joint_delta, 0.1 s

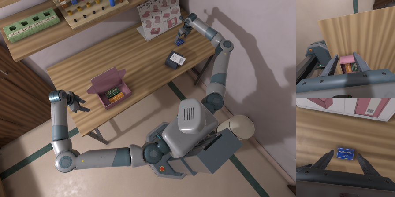R joints 97 61 -95 67 -90 81 -171, 701 -597 50, 20 -1 -98, -5 -100 0, 98. L joints 105 62 -91 90 -70 96 -63, 598 405 146, -2 -26 -97, 100 -6 0, 62. Torso joints 530. Base. Camera 41 302 1205, 30 -24 -92, -61 -79 1

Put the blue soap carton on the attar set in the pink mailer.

R467504498507496464503500 L500500500501500500500500 B500500500
